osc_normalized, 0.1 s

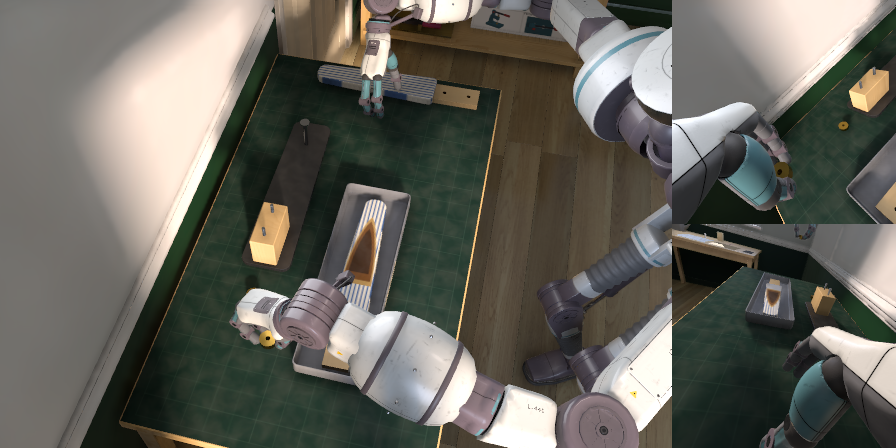R 455 -610 73, -20 23 -95, 71 71 3, 97, tips 21 -1 153, 29 116 155, 5 116 154. L 907 81 264, 0 0 -100, -69 72 0, 21, tips 21 -39 153, 29 -80 154, 6 -82 154. Base. Camera 942 725 1503, -14 -56 -82, -96 27 -2

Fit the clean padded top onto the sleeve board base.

[-0.068, -0.137, -0.002, 0.004, -0.002, 0.105, -0.62, 0.000, 0.000, 0.000, 0.000, 0.000, 0.000, 0.000, 0.000, 0.000, 0.000, 0.000, 0.000, 0.000, 0.000, 0.000, 0.90, 0.000, 0.000, 0.000, 0.000, 0.000, 0.000, 0.000, 0.000, 0.000, 0.000, 0.000, 0.000]
